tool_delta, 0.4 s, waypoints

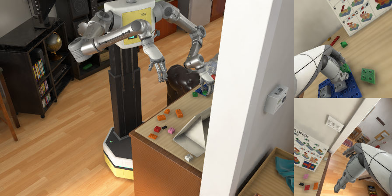R 42 731 1274, 0 100 0, 53 0 -85, 104, tips 9 -10 133, 25 112 135, 7 113 135, -11 113 131. L 398 1149 1729, 0 100 1, -71 -1 70, 26, tips 15 -27 134, 25 -70 135, 7 -70 135, -11 -46 60. Base. Camera 1187, -1 57 82, 100 2 0

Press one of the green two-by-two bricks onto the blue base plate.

R501501500500500500500 L500500500501500500503t500501500i500498500m500499500r500500500 B500500500
